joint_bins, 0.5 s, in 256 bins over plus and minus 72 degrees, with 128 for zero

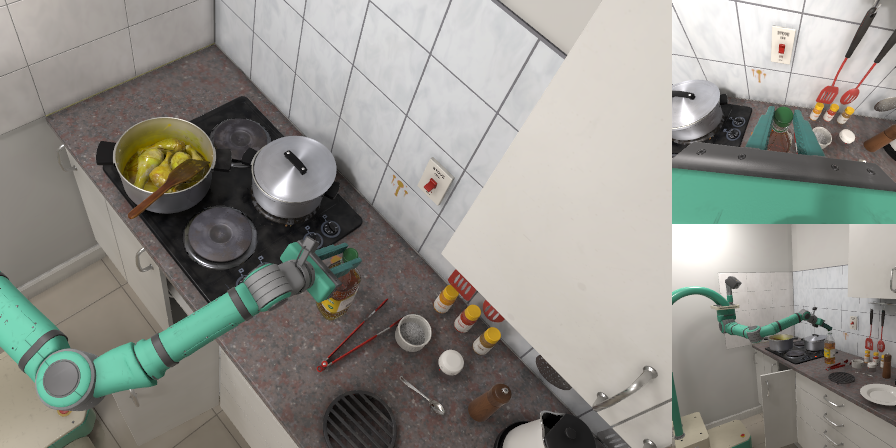R joints 87 87 -73 79 94 -46 -12, 722 -529 1204, 87 0 -48, 0 -100 0, 35. Camera 115 -887 2394, 45 31 -84, 75 -65 16

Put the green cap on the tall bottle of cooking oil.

130 122 128 132 125 137 126 50
